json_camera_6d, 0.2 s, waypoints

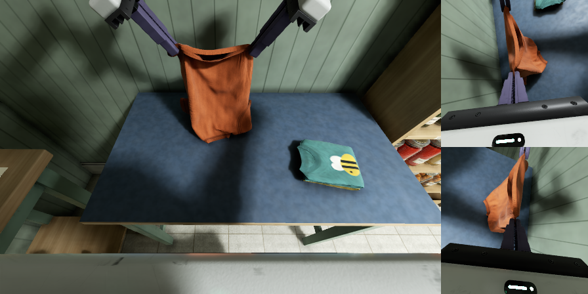R 87 -245 426, -46 27 84, 3 -95 32, 3. L -121 -251 430, 48 29 83, -3 95 -32, 3. Base. Head 0 54. Camera 480, 0 -58 -81
{"right": {"position": [0.087, -0.245, 0.426], "rotation": [-0.885, -0.174, -0.432, 0.031, -0.947, 0.319], "gripper": 0.003}, "left": {"position": [-0.121, -0.251, 0.430], "rotation": [0.877, -0.128, -0.463, -0.028, 0.948, -0.317], "gripper": 0.003}, "base": [0.000, 0.000, 0.000], "head": [-0.002, 0.950]}

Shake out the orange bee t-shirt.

{"right": {"position": [0.085, -0.268, 0.402], "rotation": [-0.884, -0.149, -0.443, 0.023, -0.961, 0.277], "gripper": 0.001}, "left": {"position": [-0.123, -0.272, 0.406], "rotation": [0.879, -0.114, -0.464, -0.020, 0.961, -0.275], "gripper": 0.000}, "base": [0.000, 0.000, 0.000], "head": [-0.001, 0.950]}
